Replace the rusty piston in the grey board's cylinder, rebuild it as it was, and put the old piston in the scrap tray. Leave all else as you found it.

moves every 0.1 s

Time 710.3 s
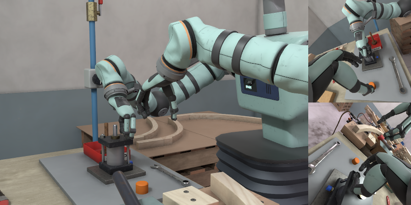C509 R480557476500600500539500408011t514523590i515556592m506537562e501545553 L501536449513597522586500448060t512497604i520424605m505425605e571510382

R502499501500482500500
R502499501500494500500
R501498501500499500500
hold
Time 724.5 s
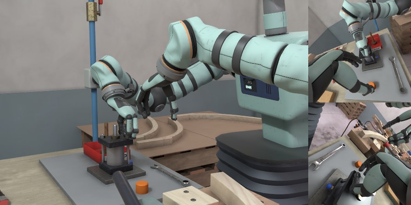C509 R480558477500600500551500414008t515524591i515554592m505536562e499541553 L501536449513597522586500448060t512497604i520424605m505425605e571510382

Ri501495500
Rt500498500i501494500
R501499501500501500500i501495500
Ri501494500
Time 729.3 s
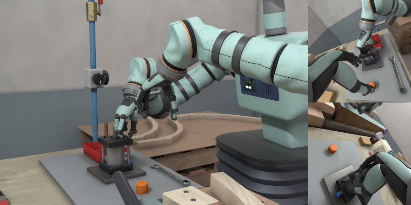C509 R480558477499600500446500416005t514525591i516549592m506536558e502549561 L501536449513597522586500448060t512497604i520424605m505425605e571510382

Rt500497499i499502499
Rt500495500i499504499
Rt500495500
Rt500499500i499505500m500500502
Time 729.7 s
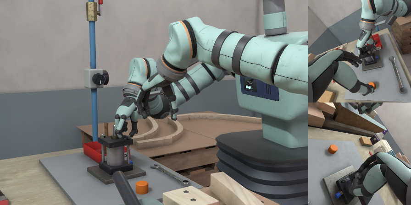C509 R480558477499600501446500416012t514520590i515553591m506536558e502549561 L501536449513597522586500448060t512497604i520424605m505425605e571510382

Rt500502500m500500503
R500498501500498500500
R501497501500486500500t501502500m500500502
R501497500500473500500e499498501
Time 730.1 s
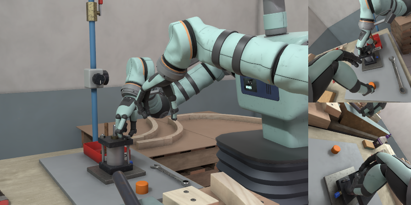C509 R480558477499600501460501409011t514522590i514555591m506536562e502549561 L501536449513597522586500448060t512497604i520424605m505425605e571510382

R501497500499465500500
R501497501499460499500
R501498501500458500500e494490489
R501499500500459500500
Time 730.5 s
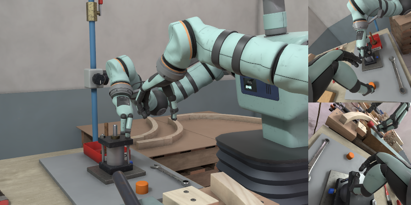C509 R480557477500600500519501402011t515523590i514556591m506536562e500546560 L501536449513597522586500448060t512497604i520424605m505425605e571510382

R502500500499462500500
R502500501499468500500
R502499501500481500500
hold
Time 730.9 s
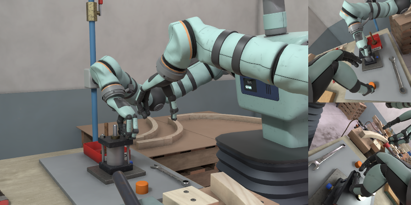C509 R480558476500600500554500416011t515523590i514556591m506536562e498540554 L501536448513597522586500448060t512497604i520424605m505425605e571510382

hold
hold
R500499501500503500500t500505500i501495500
R500499501500505500500
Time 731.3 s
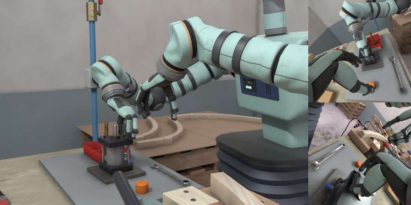C509 R480558476500600500552500414008t515524590i515553592m506536562e498540554 L501536449513597522586500448060t512497604i520424605m505425605e571510382

hold
Rt500498500i500495500
Ri500495500
Ri500495500
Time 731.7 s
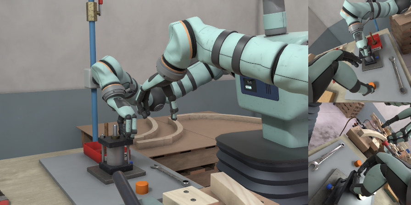C509 R480558477500600500550500414006t514524591i515548592m506536562e498541555 L501536449513597522586500448060t512497604i520424605m505425605e571510382

Rt500501499i500499499
R501499502500503500500t501505498i501497497m500500499
R500499502500514500500m500500497e504508505
R500498502500526501500
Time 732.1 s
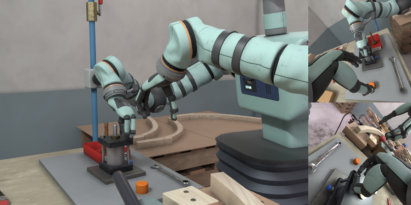C509 R480558477500600500537500407004t515525590i516548591m506536560e499542556 L501536448513597522586500448060t512497604i520424605m505425605e571510382

R501498502500534501500t500504499i501495498m500500497
R501499502500538500500t500505498m500500497e507512513
R501499502500540500500t500506498i501493497
R501499502500540500500t501507497i501492496m500500497e505508505
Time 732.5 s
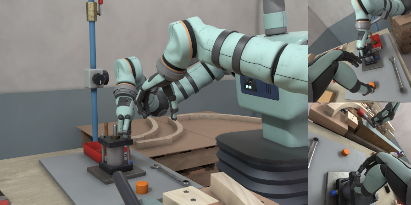C509 R480558477500600501480501402004t514526590i516548592m506536557e501547562 L501536449513597522586500448060t512497604i520424605m505425605e571510382

R501499501500536500500t501508497i501491495
R501499501500531500500t501506497i501493496
R501499501500518500500t500502499i500498499m500500501
R502498501500506501500t500499500i500501500
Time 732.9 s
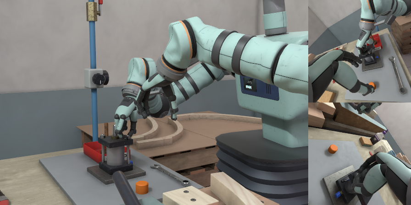C509 R479558477500600500447500415004t514526590i515548592m506536555e502548562 L501536449513597522586500448060t512497604i520424605m505425605e571510382

Rt500498500i500502500
R501499500500500500500t500497500i500502500
Rt500497500i500503500
Rt500496500i500504500
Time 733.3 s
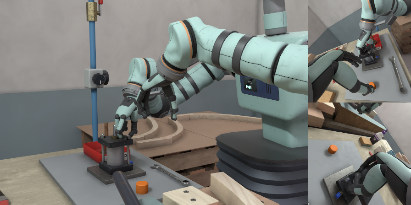C509 R480558477500600500446500416008t514523590i515551592m506536556e502548562 L501536449513597522586500448060t512497604i520424605m505425605e571510382

Rm500500501
R501498501500498500500t501500500i499504500m500500503
R501498501500486500500t500502500m500500504
R501497501500473500500t500502500m500500504e498498501
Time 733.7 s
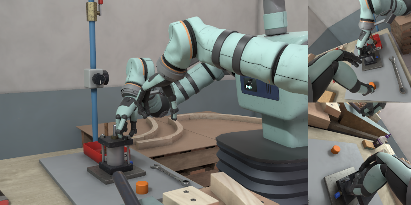C509 R480558477500600501459500409011t514522590i514555592m506536560e502548562 L501536449513597522586500448060t512497604i520424605m505425605e571510382

R500496501500465500500
R501497500500460500500m499500502
R501498500499458500500e495491489
R501499500499458500500t500503500i500497500
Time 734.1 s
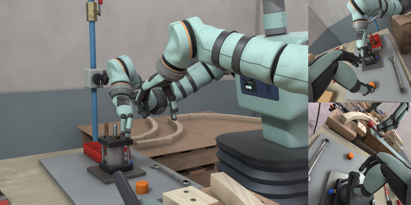C509 R480557477500600500518500402011t514522590i514556592m505536562e500545560 L501536449513597522586500448060t512497604i520424605m505425605e571510382

R502500501500462500500t501505500i501495500
R502500501500468500500i501495500
R501499501499481500500t500499500i501495500
Ri501495500
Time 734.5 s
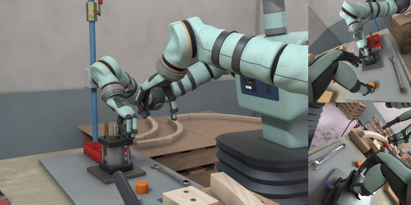C509 R480558477500600500554500416006t515525590i515550592m505536562e498540555 L501536449513597522586500448060t512497604i520424605m505425605e571510382

Ri500495500
R502499501501503500500i500495500
R501499501501514500500t500502499i500498498e504508504
R500499502500527500500t501506498i501496496m500500498
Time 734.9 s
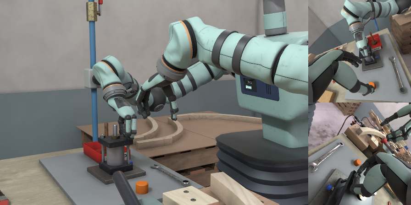C509 R480558476500600501541501409005t514524590i516547592m505536562e498541555 L501536448513597522586500448060t512497604i520424605m505425605e571510382

R499499502500536501500t501508497i501494495m501500497
R500498502500540501500t501508497i501493496e506512515
R501498502500542500500i502492496m500500497
R501499502500542500500t501509496i502490495m500500497e505508507
